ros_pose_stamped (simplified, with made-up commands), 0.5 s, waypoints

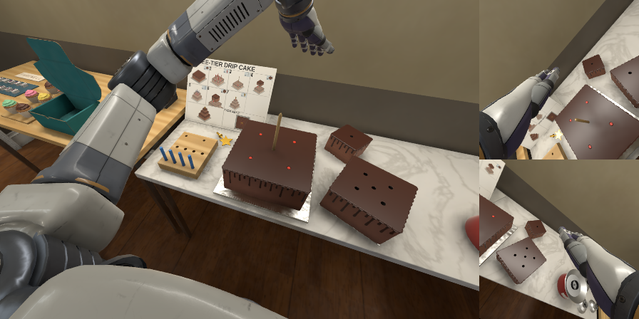R 470 -298 431, 0 -1 -100, 100 0 0, 29, tips 56 104 74, 27 141 100, 4 154 102, -18 145 97, -39 120 88. L 602 65 397, -2 0 -100, -96 27 2, 30, tips 56 -104 74, 27 -144 97, 4 -153 102, -18 -145 97, -40 -123 85. Base. Camera 125 34 591, 62 24 -75, 36 -93 0
right_pose: {position: {x: 0.4697, y: -0.2982, z: 0.4310}, orientation: {x: 0.707, y: 0.707, z: -0.002, w: 0.001}}
right_gripper: {position: 0.0289}
right_thumb: {thumb_x: 0.0558, thumb_y: 0.1036, thumb_z: 0.0741}
right_index: {index_x: 0.0268, index_y: 0.1412, index_z: 0.0999}
right_middle: {middle_x: 0.0045, middle_y: 0.1537, middle_z: 0.1015}
right_ring: {ring_x: -0.0177, ring_y: 0.1446, ring_z: 0.0973}
right_little: {little_x: -0.0392, little_y: 0.1204, little_z: 0.0885}
left_pose: {position: {x: 0.6022, y: 0.0653, z: 0.3969}, orientation: {x: 0.605, y: -0.796, z: -0.004, w: 0.008}}
left_gripper: {position: 0.0299}
left_thumb: {thumb_x: 0.0558, thumb_y: -0.1036, thumb_z: 0.0745}
left_index: {index_x: 0.0265, index_y: -0.1435, index_z: 0.0967}
left_middle: {middle_x: 0.0042, middle_y: -0.1534, middle_z: 0.1018}
left_ring: {ring_x: -0.0180, ring_y: -0.1453, ring_z: 0.0973}
left_little: {little_x: -0.0397, little_y: -0.1225, little_z: 0.0852}
base: {forward: 0.0000, left: 0.0000, turn_left: 0.000}

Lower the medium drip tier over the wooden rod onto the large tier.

right_pose: {position: {x: 0.4685, y: -0.3035, z: 0.4304}, orientation: {x: 0.707, y: 0.707, z: 0.000, w: 0.000}}
right_gripper: {position: 0.0290}
right_thumb: {thumb_x: 0.0558, thumb_y: 0.1036, thumb_z: 0.0740}
right_index: {index_x: 0.0263, index_y: 0.1442, index_z: 0.0961}
right_middle: {middle_x: 0.0041, middle_y: 0.1529, middle_z: 0.1016}
right_ring: {ring_x: -0.0173, ring_y: 0.1445, ring_z: 0.0980}
right_little: {little_x: -0.0403, little_y: 0.1229, little_z: 0.0852}
left_pose: {position: {x: 0.6009, y: 0.0601, z: 0.3982}, orientation: {x: 0.604, y: -0.797, z: -0.006, w: 0.006}}
left_gripper: {position: 0.0301}
left_thumb: {thumb_x: 0.0559, thumb_y: -0.1035, thumb_z: 0.0745}
left_index: {index_x: 0.0265, index_y: -0.1436, index_z: 0.0965}
left_middle: {middle_x: 0.0042, middle_y: -0.1536, middle_z: 0.1016}
left_ring: {ring_x: -0.0181, ring_y: -0.1453, ring_z: 0.0973}
left_little: {little_x: -0.0397, little_y: -0.1224, little_z: 0.0855}
base: {forward: 0.0022, left: -0.0391, turn_left: -0.222}
